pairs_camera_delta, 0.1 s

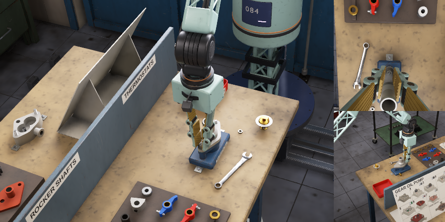R 102 87 1644, 9 73 68, -83 -32 45, 20. Camera 1296, -9 -72 -68

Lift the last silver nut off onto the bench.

rotation rx=+2.7 ry=+10.9 rz=+10.0
